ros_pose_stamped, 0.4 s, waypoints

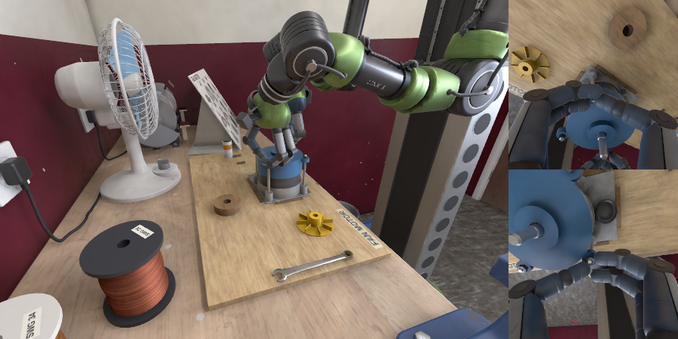R 455 40 107, 1 3 -100, -10 -99 -3, 2, tips 0 -12 127, 12 10 130, -12 3 129. L 556 132 107, 2 -4 -100, 47 -88 4, 0, tips 0 10 127, 12 0 126, -12 -10 130. Base. Camera 722 562 322, -27 -86 -44, -95 32 -3
right_pose: {position: {x: 0.4549, y: 0.0399, z: 0.1069}, orientation: {x: -0.999, y: 0.050, z: -0.003, w: 0.017}}
right_gripper: {position: 0.0016}
right_thumb: {thumb_x: 0.0000, thumb_y: -0.0121, thumb_z: 0.1275}
right_index: {index_x: 0.0115, index_y: 0.0097, index_z: 0.1298}
right_middle: {middle_x: -0.0115, middle_y: 0.0035, middle_z: 0.1293}
left_pose: {position: {x: 0.5556, y: 0.1318, z: 0.1067}, orientation: {x: 0.970, y: 0.243, z: 0.003, w: 0.021}}
left_gripper: {position: 0.0000}
left_thumb: {thumb_x: 0.0000, thumb_y: 0.0103, thumb_z: 0.1266}
left_index: {index_x: 0.0115, index_y: 0.0005, index_z: 0.1259}
left_middle: {middle_x: -0.0115, middle_y: -0.0105, middle_z: 0.1304}
base: {forward: 0.0000, left: 0.0000, turn_left: 0.000}

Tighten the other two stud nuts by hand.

right_pose: {position: {x: 0.4569, y: 0.0376, z: 0.1076}, orientation: {x: -0.970, y: -0.240, z: 0.005, w: 0.025}}
right_gripper: {position: 0.0019}
right_thumb: {thumb_x: 0.0000, thumb_y: -0.0142, thumb_z: 0.1295}
right_index: {index_x: 0.0115, index_y: 0.0059, index_z: 0.1308}
right_middle: {middle_x: -0.0115, middle_y: 0.0031, middle_z: 0.1300}
left_pose: {position: {x: 0.5535, y: 0.1332, z: 0.1070}, orientation: {x: 0.860, y: 0.510, z: 0.015, w: 0.023}}
left_gripper: {position: 0.0010}
left_thumb: {thumb_x: 0.0000, thumb_y: 0.0134, thumb_z: 0.1297}
left_index: {index_x: 0.0115, index_y: -0.0036, index_z: 0.1309}
left_middle: {middle_x: -0.0115, middle_y: -0.0057, middle_z: 0.1304}
base: {forward: -0.0001, left: 0.0003, turn_left: 0.000}
